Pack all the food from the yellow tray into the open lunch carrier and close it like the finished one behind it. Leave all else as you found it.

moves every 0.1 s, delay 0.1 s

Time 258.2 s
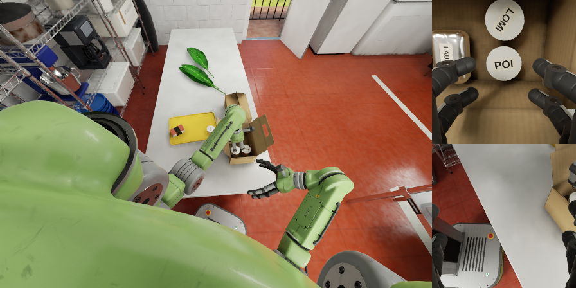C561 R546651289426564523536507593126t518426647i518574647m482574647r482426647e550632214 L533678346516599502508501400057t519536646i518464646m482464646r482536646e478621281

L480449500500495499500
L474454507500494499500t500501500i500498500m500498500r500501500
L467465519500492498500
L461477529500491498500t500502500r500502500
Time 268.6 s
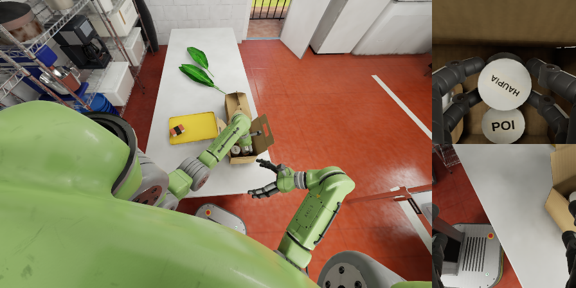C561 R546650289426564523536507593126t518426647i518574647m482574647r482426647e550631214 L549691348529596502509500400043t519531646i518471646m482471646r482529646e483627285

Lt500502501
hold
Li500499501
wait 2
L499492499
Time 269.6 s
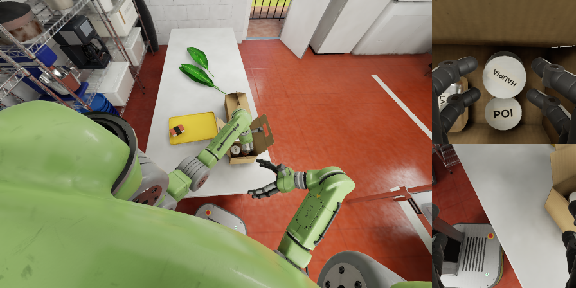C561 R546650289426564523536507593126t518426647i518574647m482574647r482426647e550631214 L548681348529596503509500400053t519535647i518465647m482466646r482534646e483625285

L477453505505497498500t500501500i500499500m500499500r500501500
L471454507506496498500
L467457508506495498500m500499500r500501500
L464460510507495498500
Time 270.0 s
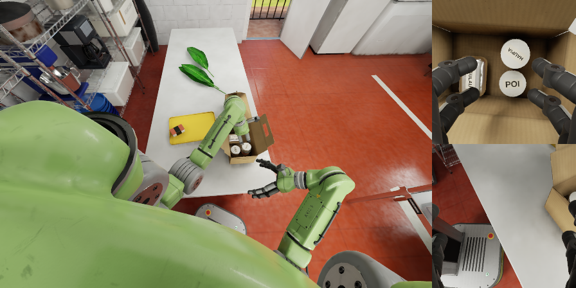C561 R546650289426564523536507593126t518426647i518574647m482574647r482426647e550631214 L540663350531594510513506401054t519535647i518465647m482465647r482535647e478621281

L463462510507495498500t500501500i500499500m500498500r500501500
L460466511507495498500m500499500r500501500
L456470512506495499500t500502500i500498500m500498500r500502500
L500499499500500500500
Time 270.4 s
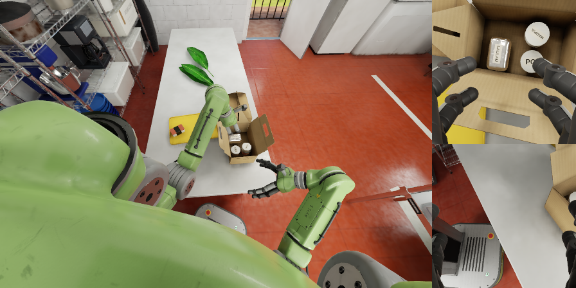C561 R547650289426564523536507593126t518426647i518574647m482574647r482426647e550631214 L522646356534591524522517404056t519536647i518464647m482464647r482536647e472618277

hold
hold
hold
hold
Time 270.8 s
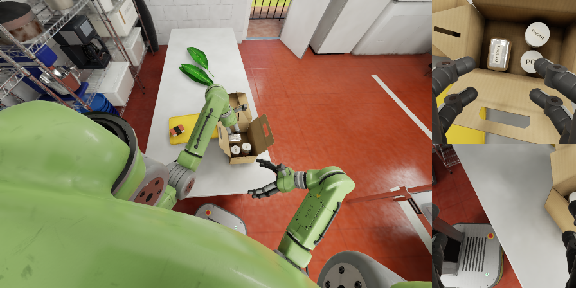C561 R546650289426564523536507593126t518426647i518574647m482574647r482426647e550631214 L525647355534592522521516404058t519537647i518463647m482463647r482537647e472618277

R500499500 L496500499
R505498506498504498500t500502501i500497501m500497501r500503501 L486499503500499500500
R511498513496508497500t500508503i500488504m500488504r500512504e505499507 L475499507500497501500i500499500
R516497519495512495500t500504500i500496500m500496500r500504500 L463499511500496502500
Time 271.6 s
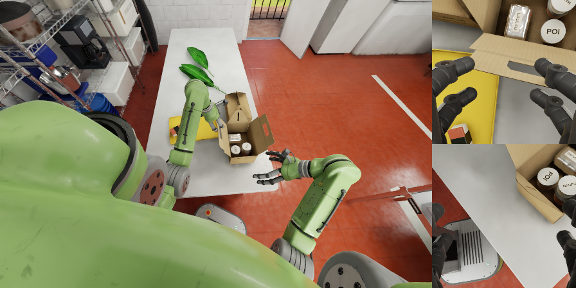C561 R557649302440574531558513581119t518432647i518567647m482567647r482433647e555631221 L501647362529593523528515405060t519538647i518462647m482462647r482538647e468617277

R521495526494516493500t500505500i500495499m500495499r500505499 L451500514499492504500t500502500i500498500m500498500r500502500
R521496526493516492500t500504500 L451499515499492505500
R522496526493516492500t500506500i500495500m500495500r500505500 L451501515499491505500t500502500i500498500m500498500r500502500
R522496526493515493500t500508500i500495500m500495500r500505500 L452506514499491505500
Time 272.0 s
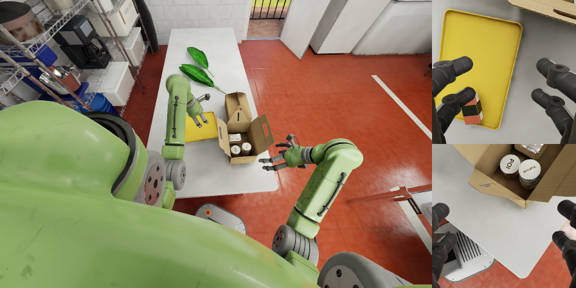C561 R567647314456583535576513564108t518438647i518562646m482562646r482438646e560630231 L480647369521595524539515409064t519540647i518460647m482460647r482540647e465615281

R522496527494515493500t500509500i500495500m500495500r500505500e506495514 L453511514499491505500i500498500m500498500r500502500e492505514
R522495527494515493500i500495500m500495500r500505500e510494528 L455517513499492505500e496504509
R521495527493515493500t500506500i500495500m500495500r500505500 L458523512499493504500t500501500
R522495527493516493500t500505500i500494500m500494500r500506500 L461530511499494503500
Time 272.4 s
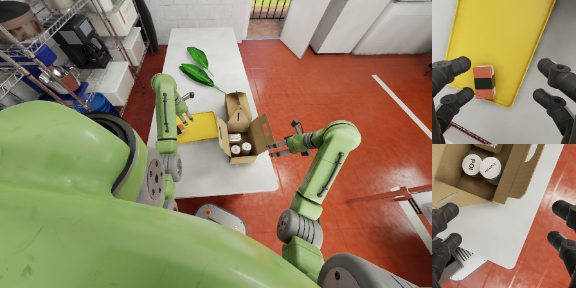C561 R577645326472590534589511544093t518447647i518556646m482556646r482444646e565626241 L460652374512596524549516414067t519541647i518459647m482459647r482541647e462615286

R522496526493516493500t500506500i500494500m500494500r500505500 L465535511500494503500i500499500m500499500r500501500
R522496526493515492500t500505500i500494500m500494500r500506500 L468539509500494503500
R521496526494515492500t500505500i500494500m500494500r500506500 L472540508500495503500
R518497522495513494500i500494500m500495500r500505500 L477534506500496503500
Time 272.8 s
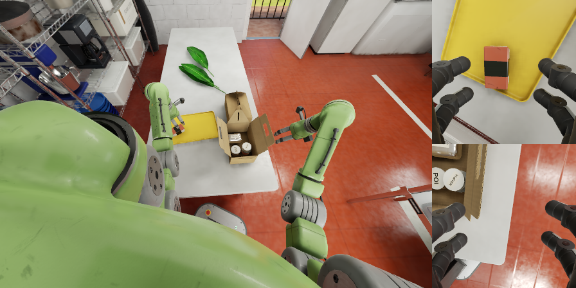C561 R587644338489595528598505522079t518454647i518549646m482549646r482451646e568620255 L445668379507597523555516418068t519542647i518458647m482458647r482542647e458619290

R514498516496510495500t500499500i500495500m500495500r500505500 L483527504500497503500
R508498508498505497500t500499500 L491514502
R503498501500502499500t500501500 L497505499
Ri500494500m500494500r500506500
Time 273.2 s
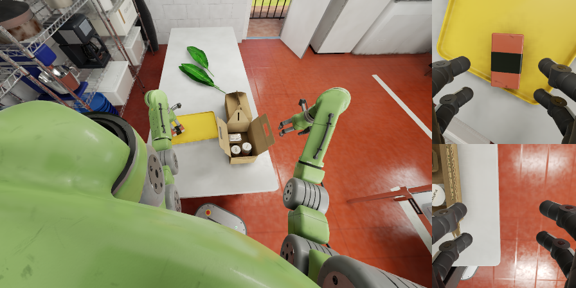C561 R592643344498597524600500510073t518455647i518544646m482544646r482456646e570615263 L438678380503597522558516420068t519542647i518458647m482458647r482542647e456622291

Rt500508499i500486499m500486499r500514499
Rt500501500i500501500m500501500r500499500
Rr500495500
R500500499 L501499500
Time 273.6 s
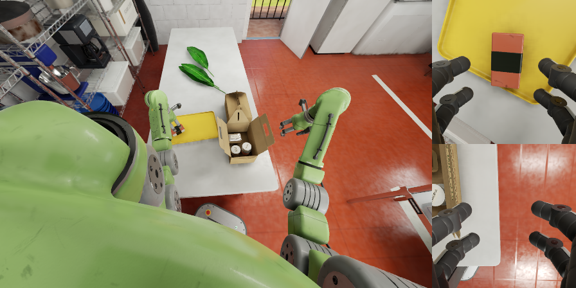C561 R592643344498597524600500509062t518459646i518538646m482538646r482462646e570615263 L438678381503597523558517420068t519542647i518458647m482458647r482542647e456622292

R500500498 L502499499
Rm500501500
hold
hold
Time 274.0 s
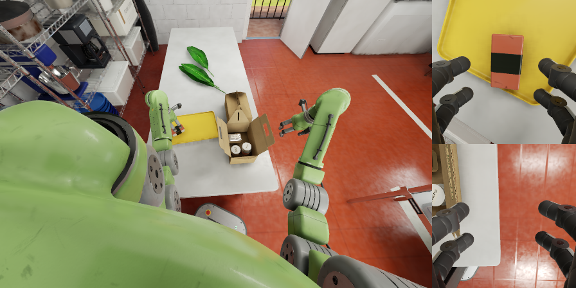C561 R592643344498597524600500509069t518458647i518543646m482543646r482457646e570616263 L439678381503597523557517420068t519542647i518458647m482458647r482542647e456622291

hold
L500507500
L499517502
L499525503
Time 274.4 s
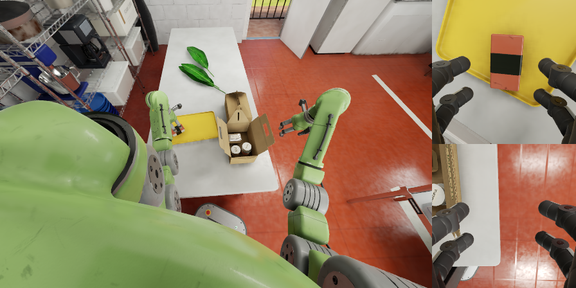C561 R592643344498597524600500509069t518457647i518543646m482543646r482457646e570616263 L438680381503597523558517420068t519542647i518458647m482458647r482542647e456622292

L499529503t500499500i500502500m500502500r500498500
L500528502501501500500i500501500m500501500r500499500
L500525501t500497500i500503500m500503500r500497500
L500521500t500497500i500504500m500504500r500496500
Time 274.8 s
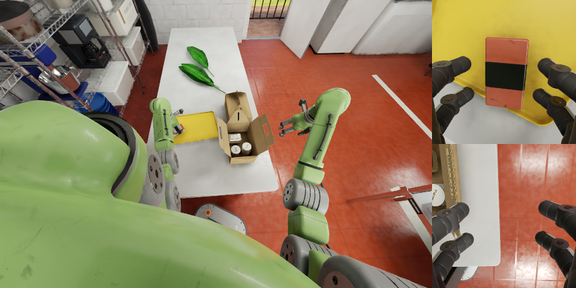C561 R592643344498597524600500509069t518457647i518543646m482543646r482457646e570616263 L438692383503597523557517420067t519541647i518459647m482459647r482541647e456625293

L500517499t500493499i500510499m500510499r500490499
L500510498t500499500i500501500m500501500r500499500
Li500498500m500498500r500502500
hold
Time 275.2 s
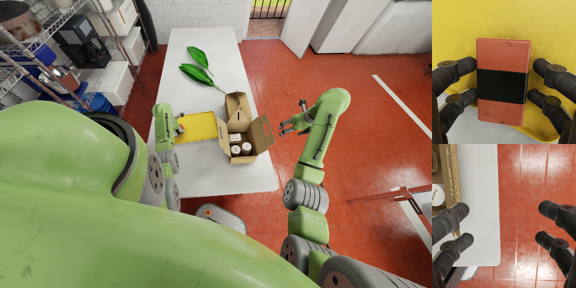C561 R592643344498597524600500509069t518457647i518543646m482543646r482457646e570616263 L438699383503597523557517420057t519537646i518464647m482464646r482536646e455627294

Lt500497500i500504500m500503500r500497500
L501499499t500491500i500510500m500510500r500490500
Lt500488500i500512500m500512500r500488500
Lt500498500i500501500m500501500r500499500
Lt500499499i500505499m500503499r500497499
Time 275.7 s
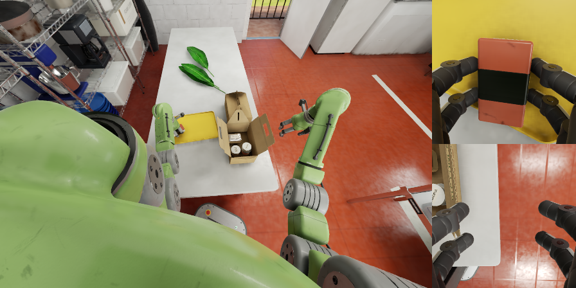C561 R592643344498597524600500509069t518457647i518543646m482543646r482457646e570616263 L438699383503597523557517420047t519531647i518468647m482469647r482531647e455627294

Lt500496498i500509497m500508498r500492498
Li500509498
Lt500492499i500510498m500510498r500490498
Lm500509498
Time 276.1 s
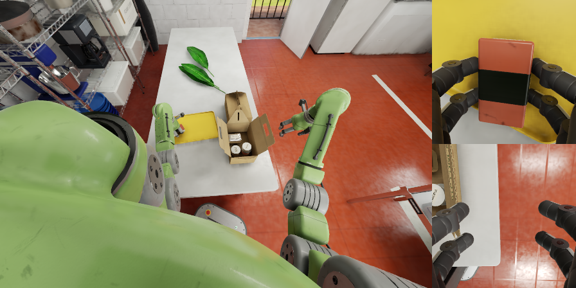C561 R592643344498597524600500509069t518457647i518543646m482543646r482457646e570616263 L438699383503597523557517420046t519532646i518470646m482470646r482531646e455627294

hold
Lr500490498
Li500510498
hold
hold
L500498499
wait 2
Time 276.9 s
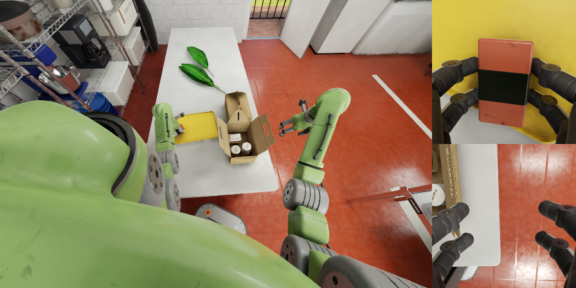C561 R592643344498597524600500509069t518457647i518543646m482543646r482457646e570616263 L438698383503597523557517420045t519531647i518470646m482470646r482531646e455627294

L500489498
L500479498
L503468498
L507460498500501500500
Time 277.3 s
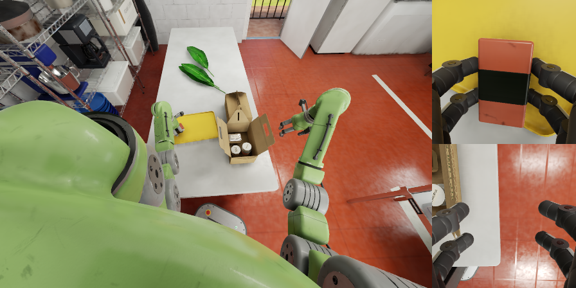C561 R592643344498597524600500509069t518457647i518543646m482543646r482457646e570616263 L438694383503597523557517420045t519531647i518470646m482470646r482531646e455626293

L514454497500503500500
L520451496500504500500
L524448495500504500500
L525448495499504500500
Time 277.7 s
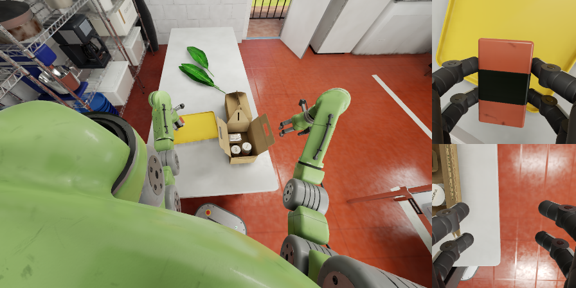C561 R592643344498597524600500509069t518457647i518543646m482543646r482457646e570616263 L443676382504597524554518418045t519531647i518470646m482470646r482531646e457621291

L526449495499504500500
L527450495499504500500
L531454493499505499500
L536458492500505499500
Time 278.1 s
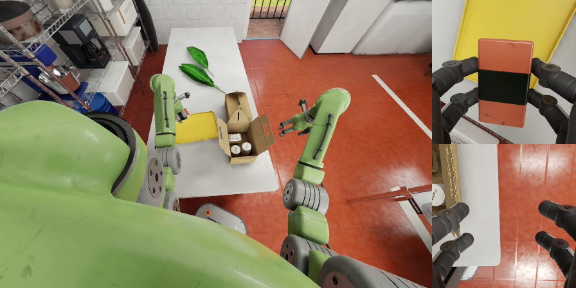C561 R592643344498597524600500509069t518457647i518543646m482543646r482457646e570616263 L454655380505597523549518415045t519531647i518470646m482470646r482531646e460614291

L543466491500506500500
L549473491500507500500
L553483490499507499500
L554491490499507499500
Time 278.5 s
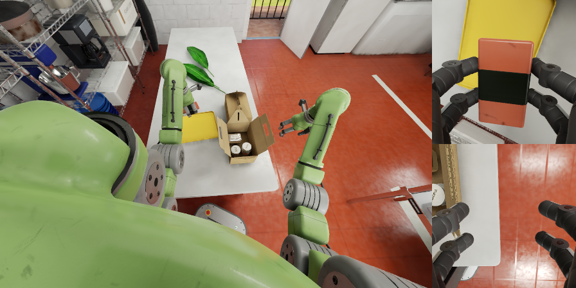C561 R592643344498597524600500509069t518457647i518543646m482543646r482457646e570616263 L469641378506597523543518412045t519531647i518470646m482470646r482531646e465607290

L554496490500508500500
L555498489500507500500
L555499489500507499500
L554500490500507499500
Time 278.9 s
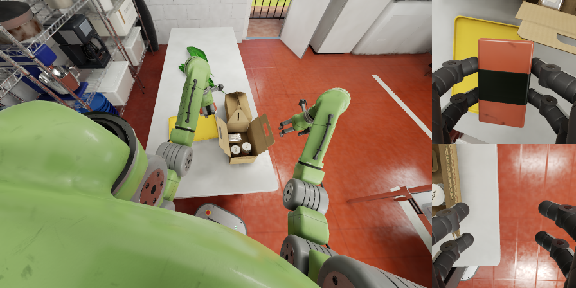C561 R592643344498597524600500509069t518457647i518543646m482543646r482457646e570616263 L495638373509597522532518407045t519531647i518470646m482470646r482531646e472605290

L552506490500508499500
L550514490500508499500
L544526491500507499500
L537536493500507500500
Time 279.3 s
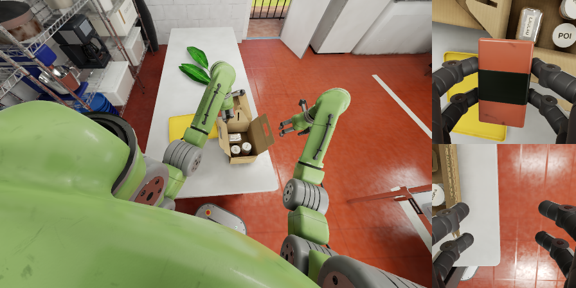C561 R592643344498597524600500509069t518457647i518543646m482543646r482457646e569616263 L518641370511597520522518404045t519531647i518470646m482470646r482531646e479605291

L526545494500506500500
L517549496500505499500
L508544497501503499500
L504535498501502499500
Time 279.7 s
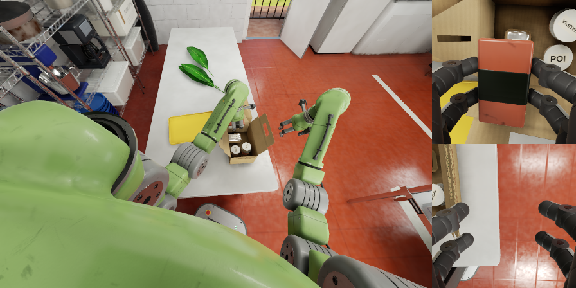C561 R592643344498597524600500509069t518457647i518543646m482543646r482457646e569616263 L530660367513597518513517402045t519531647i518470646m482470646r482531646e482612291

L501519499
hold
hold
hold
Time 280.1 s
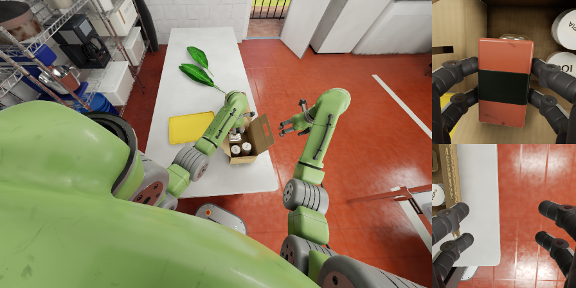C561 R592643344498597524600500509069t518457647i518543646m482543646r482457646e569616263 L532669367514597519511517402045t519531647i518470646m482470646r482531646e483615290

L499499499500501500500
hold
L500503499
L500511500
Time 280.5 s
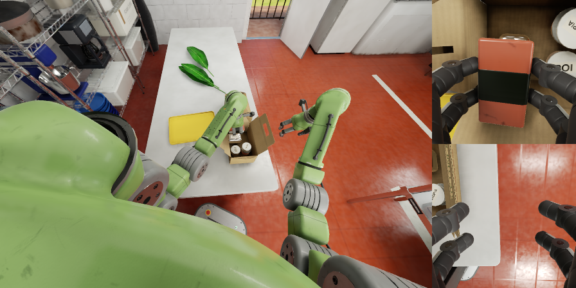C561 R592643344498597524600500509069t518457647i518543646m482543646r482457646e569616263 L532669367514597519510517402045t519531647i518470646m482470646r482531646e482615290

L500520500
L500528499
L500529499
L499524499
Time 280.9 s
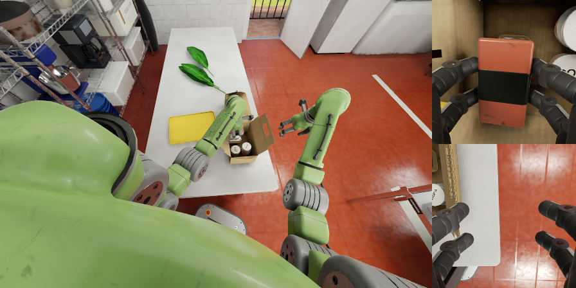C561 R592643344498597524600500509069t518457647i518543646m482543646r482457646e569616263 L532678368514597518510517402045t519531647i518470646m482470646r482531646e483618290

L499518499
L499515498
L500510498t500496499i500505499m500504499r500495499
L500504499t500499500i500501500m500501500r500499500
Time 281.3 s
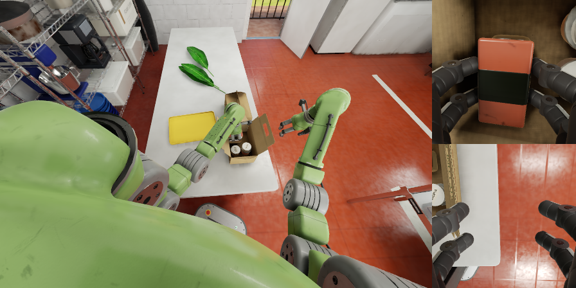C561 R592643344498597524600500509069t518457647i518543646m482543646r482457646e569616263 L532687368514597518510517402045t519531647i518470646m482470646r482531646e483621290

L500500499t500501500i500499500m500499500r500501500
L499499499t500502500i500498500m500499500r500502500
Lt500502500i500498500m500498500r500502500
Lt500503500i500497500m500497500r500503500
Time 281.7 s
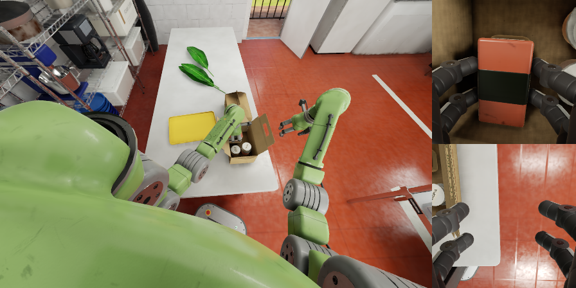C561 R592643344498597524600500509069t518457647i518543646m482543646r482457646e569616263 L532689368514597519510517402049t519533647i518468646m482469646r482533646e483621290

Lt500505500i500495500m500494500r500505500
Lr500504500
hold
hold
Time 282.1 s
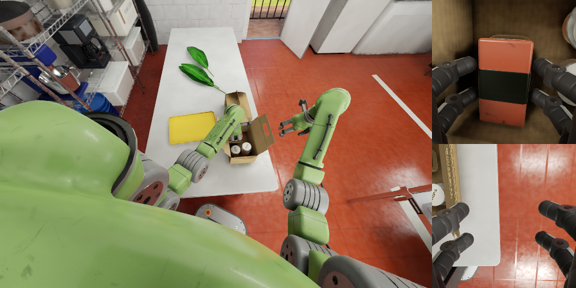C561 R592643344498597524600500509069t518457647i518543646m482543646r482457646e569616263 L532688368514597519510517402058t519537647i518464646m482464646r482537646e483621290

hold
hold
L500492499
L500483499t500497500i500503500m500502500r500497500
L498470499t500495500i500505500m500505500r500495500
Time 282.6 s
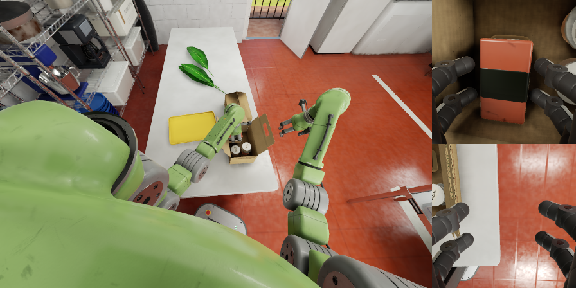C561 R592643344498597524600500509069t518457647i518543646m482543646r482457646e569616263 L532686368514597519510517402059t519538647i518463646m482462646r482537646e483621290

L496460500t500492500i500507500m500507500r500493500
L491454502500497498500t500495500i500505500m500510500r500495500
L486453503499495497500t500493500i500506500m500506500r500493500
L481453504499494496500t500490500i500510500m500509500r500489500
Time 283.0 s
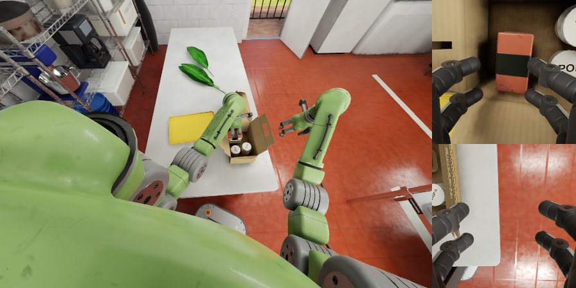C561 R592643344498597524600500509069t518457647i518543646m482543646r482457646e569616263 L530669368515597519513517402046t519531647i518469646m482471646r482531647e481616290

R500501499 L477454505499493496500t500497500i500503500m500503500r500497500
R501511499 L474457506499493496500t500494498i500509498m500509498r500492498
R501522498 L471459507499493495500t500496500i500503500m500503500r500496500
R498531498500501500500e500508497 L466464508499491494500i500504501m500503501e489493505
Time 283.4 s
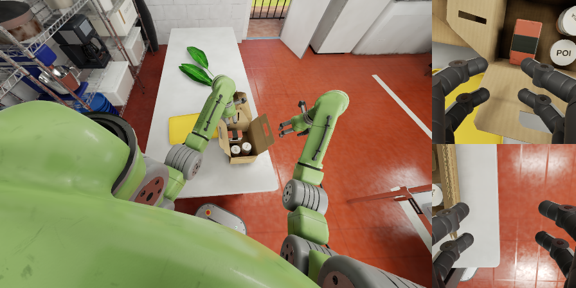C561 R592645344498597524600500509069t518457647i518543646m482543646r482457646e570617263 L521653370519596520522516404032t519524646i518476646m482477646r482524646e478610289

R492532498 L461470509499490494500t500497501i500503501m500502501r500497501e487498505
R477521497e496509495 L457479511499489493500t500497500i500504500m500504500r500496500e485502505
R464506496e492503496 L453487512499488493500t500497499r500496499e484504505
R458499495 L451495512499488493500t500493497i500508497m500508497r500492497e483504503
